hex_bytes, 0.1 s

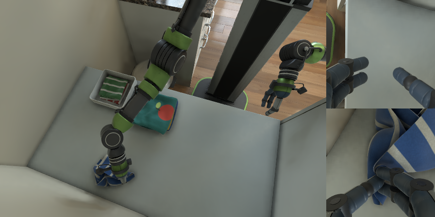R -217 787 8, -16 94 -29, -41 21 89, 0, tips 0 -4 145, 12 3 147, -12 2 146. L 412 704 275, -12 91 -41, -26 -42 -87, 33, tips 0 25 146, 12 -24 147, -12 -25 147. Base. Camera 831, -5 93 37, 100 5 0

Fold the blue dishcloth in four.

8127F87B6800800800FFF800800800800800800800800800800800800800800800BDC800800800800800800800800800800800800
